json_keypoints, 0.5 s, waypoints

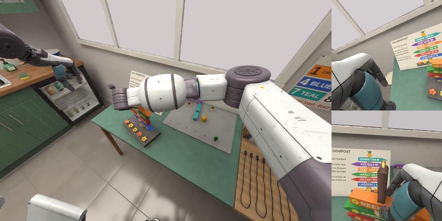R 604 296 268, 26 37 -89, 82 -57 1, 10, tips 24 39 153, 25 83 154, 9 56 79. L 509 567 446, 1 0 -100, -98 -17 0, 26, tips 22 -26 153, 22 -90 155, 9 -54 92. Base. Head 12 46. Camera 134 17 750, 68 15 -71, 22 -98 0
{"right": {"points": [572.6, 251.4, 375.0, 591.8, 304.4, 267.9, 616.5, 287.3, 268.2], "thumb": [23.8, 38.9, 152.6], "index": [25.1, 82.6, 154.5], "middle": [8.9, 56.0, 78.6]}, "left": {"points": [508.3, 567.4, 565.9, 486.4, 563.1, 445.8, 531.4, 571.0, 446.0], "thumb": [22.0, -26.3, 153.2], "index": [21.9, -90.2, 154.8], "middle": [8.8, -54.5, 92.4]}, "base": [0.0, 0.0, 0.000], "head": [0.218, 0.795]}

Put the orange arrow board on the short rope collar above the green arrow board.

{"right": {"points": [568.6, 248.0, 384.7, 587.6, 301.7, 277.8, 614.0, 283.5, 278.2], "thumb": [23.8, 37.8, 152.6], "index": [25.1, 83.7, 154.5], "middle": [8.9, 55.0, 79.4]}, "left": {"points": [508.2, 567.2, 565.6, 486.4, 562.9, 445.5, 531.2, 570.8, 445.7], "thumb": [22.6, -26.2, 153.1], "index": [23.1, -89.7, 154.8], "middle": [8.7, -53.9, 91.7]}, "base": [0.0, 0.2, 0.000], "head": [0.203, 0.794]}
